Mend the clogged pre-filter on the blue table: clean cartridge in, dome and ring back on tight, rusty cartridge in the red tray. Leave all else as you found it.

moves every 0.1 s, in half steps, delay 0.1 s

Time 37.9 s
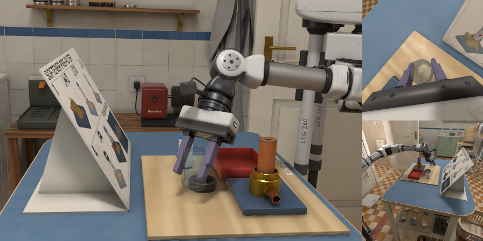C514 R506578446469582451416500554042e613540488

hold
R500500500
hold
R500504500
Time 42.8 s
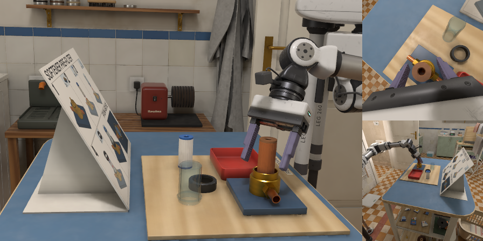C514 R542573451468584457419500559070e649539488

hold
R502500499499500498460
R502500499499500498460
R500500500500500500460
hold
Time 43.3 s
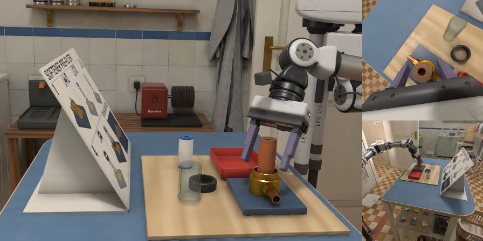C514 R542573451469584456419500559070e649539488

R500500500500500500460
hold
hold
hold
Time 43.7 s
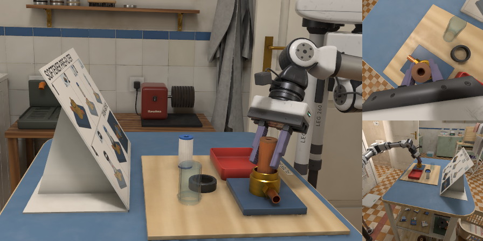C514 R542573451469584456419500559032e649539488

hold
R500500500500500500493
R500490500500500500504
R500472500
R501448502
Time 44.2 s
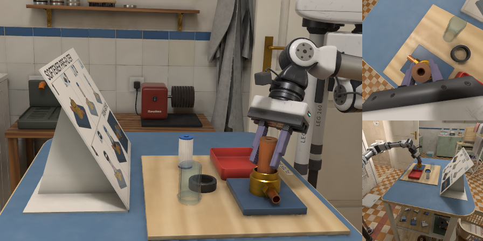C514 R542572451469584456419500559032e649538488

R499424502500502500500
R494432524502510499500e492466508
R485466566501524498500e500480506
R480504596501538498500e506506500
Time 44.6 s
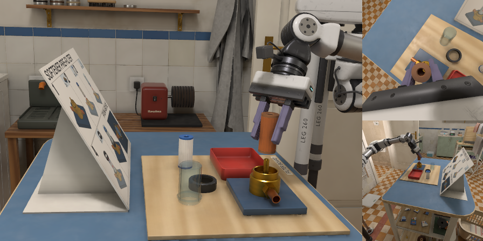C514 R542561452468585457420500560032e647533489

R479528605503548497500e507526494
R478540603504552499500e508538492
R476548604502554501500e506546490
R478548597499548502500e504546491
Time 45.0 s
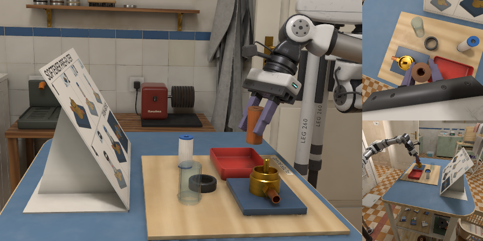C514 R537563474458586471444500583032e649536488

R482546586499540502500e500540492
R485540568499530504500e498534494
R492534546501518502500
R496524524501510502500
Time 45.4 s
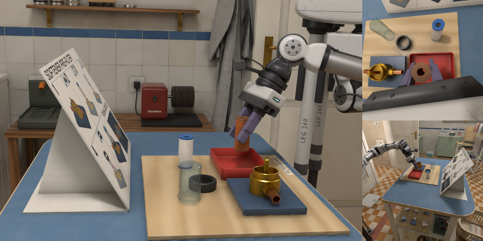C514 R533573492449585484471500596032e649545487

R498510509
hold
R500500500
hold
R500506500
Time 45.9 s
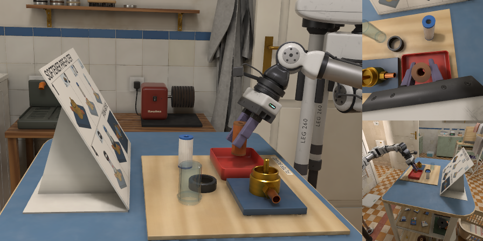C514 R532576495448584487475500597032e649547486

R498514501
R498526501
R500536500
R502534499
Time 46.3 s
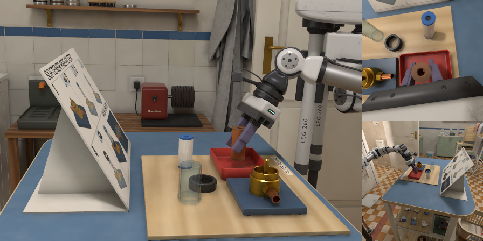C514 R532580496448584487475500597032e649549486

R500526500
R500516500
hold
hold
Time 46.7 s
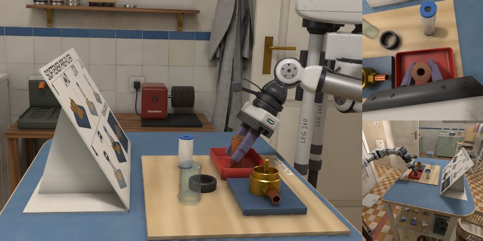C514 R532584496448584487475500597032e650552486

R500500500
hold
hold
hold
R500500500500500500538
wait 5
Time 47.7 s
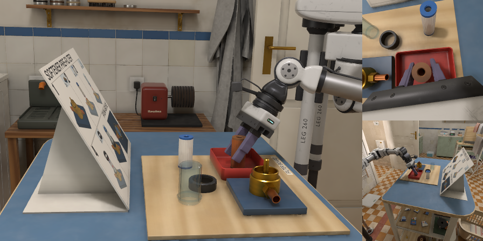C514 R532585496448584487475500597046e650552486

hold
hold
R500494500
R500480500
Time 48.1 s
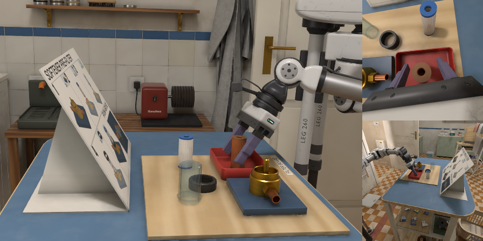C514 R532584496448584487475500597070e650552486

R494462502500498500500
R481446505500496500500
R463442508500494500500
R443450513499492502500e437456498
